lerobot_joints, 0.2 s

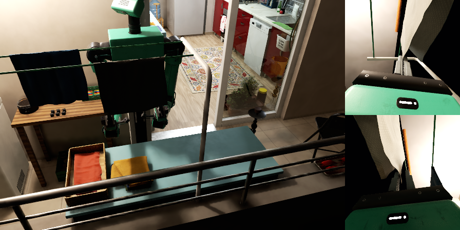R joints 2 -10 4 104 -13 59 -82, 522 -219 1287, 27 0 96, -96 0 27, 18. L joints 2 -8 -22 100 0 58 -113, 507 56 1282, 31 0 95, 95 -1 -31, 2. Torso joints 843. Base. Camera 1655 -185 2013, -79 21 -58, 25 97 1
{"right_j1.pos": 2.0, "right_j2.pos": -10.0, "right_j3.pos": 4.1, "right_j4.pos": 104.2, "right_j5.pos": -12.9, "right_j6.pos": 59.5, "right_j7.pos": -82.2, "right_grip.pos": 16, "left_j1.pos": 1.8, "left_j2.pos": -8.2, "left_j3.pos": -21.9, "left_j4.pos": 100.4, "left_j5.pos": -0.1, "left_j6.pos": 58.1, "left_j7.pos": -113.0, "left_grip.pos": 2, "t1.pos": 842.9, "forward.pos": 0.0, "left.pos": 0.0, "turn_left.pos": 0.0}

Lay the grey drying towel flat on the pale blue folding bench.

{"right_j1.pos": 2.2, "right_j2.pos": -10.1, "right_j3.pos": 4.0, "right_j4.pos": 104.7, "right_j5.pos": -13.0, "right_j6.pos": 58.9, "right_j7.pos": -82.1, "right_grip.pos": 16, "left_j1.pos": 1.8, "left_j2.pos": -8.2, "left_j3.pos": -21.9, "left_j4.pos": 100.4, "left_j5.pos": 0.0, "left_j6.pos": 58.1, "left_j7.pos": -113.0, "left_grip.pos": 0, "t1.pos": 842.9, "forward.pos": 0.0, "left.pos": 0.0, "turn_left.pos": 0.0}
